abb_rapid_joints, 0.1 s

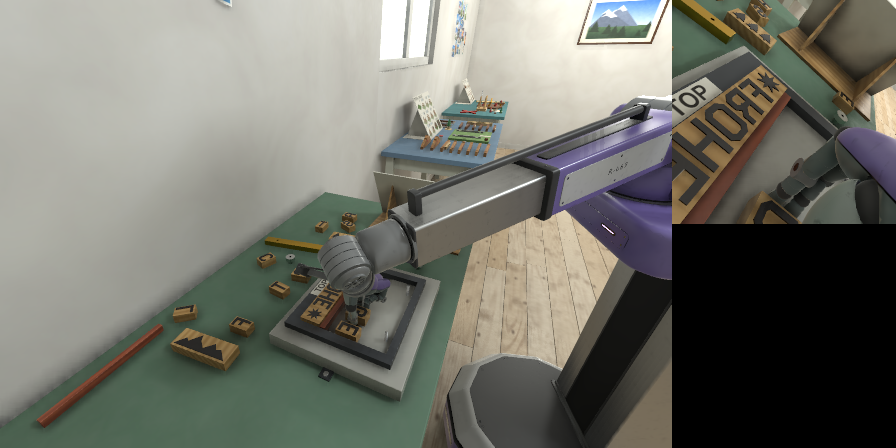R joints -29 79 229 -25 -106 136, 636 233 51, 0 0 -100, -31 -95 0, 29, tips 16 21 123, 24 65 123, 7 65 123, -7 28 65, -17 31 56. Torso joints 713. Base. Camera 608 738 536, 13 -87 -48, -99 -15 -1
MoveAbsJ [-29.4,78.5,229.2,-24.8,-105.9,136.3], vmax, fine, tool0;
g_MoveTo 28.8;
Set_thumb [16.0,21.1,122.7];
Set_index [24.1,65.0,123.1];
Set_middle [7.0,64.7,123.3];
Set_ring [-7.5,28.4,64.7];
Set_little [-16.7,30.7,56.5];
Set_torso [713.5];
Set_base [0.0,0.0,0.0];

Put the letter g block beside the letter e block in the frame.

g_MoveTo 29.1;
Set_thumb [16.0,20.8,122.6];
Set_index [24.1,66.0,123.1];
Set_middle [6.9,65.6,123.3];
Set_ring [-7.6,28.4,64.2];
Set_little [-16.6,30.8,57.5];
Set_base [-0.1,0.0,0.0];
